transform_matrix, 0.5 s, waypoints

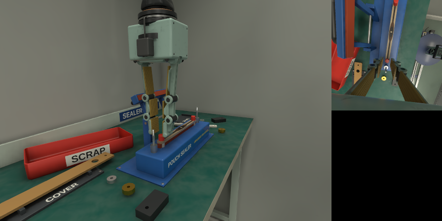R 652 57 114, 0 1 -100, -100 0 0, 31. Camera 404 424 257, 52 -82 -23, -85 -53 -3
matrix: 0.001 -1.000 0.003 0.652 -1.000 0.000 0.009 0.057 -0.009 -0.003 -1.000 0.114; gripper: 0.031

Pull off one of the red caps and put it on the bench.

matrix: 0.005 -1.000 -0.003 0.650 -1.000 -0.005 0.000 0.057 0.000 0.003 -1.000 0.100
